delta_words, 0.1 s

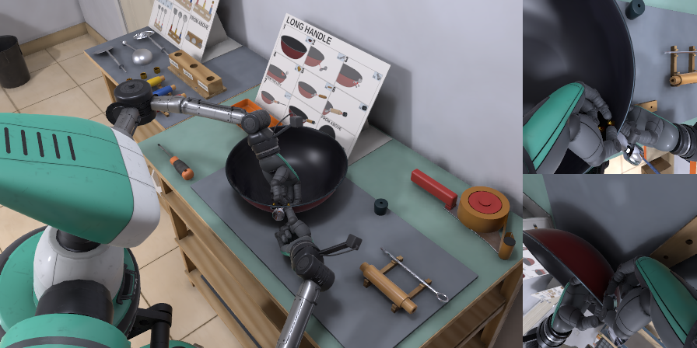R -10 868 806, -38 -28 88, 11 93 34, 0, tips 19 36 107, 20 55 109, 6 45 63, -10 43 56, -22 42 51. L -8 869 807, -3 38 -92, -53 -79 -31, 5, tips 17 -31 107, 18 -58 107, 7 -45 63, -10 -43 56, -22 -42 51. Base. Camera 952, -5 68 73, 100 8 0

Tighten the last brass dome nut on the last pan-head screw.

R up 1 tipaway 0 open 1t501508496i500492496m500500501r500500500l500500500 L up 1 ccw 2 tipleft 6 open 1t500499500i499497501m500500500r500500500l500500500 B500500500
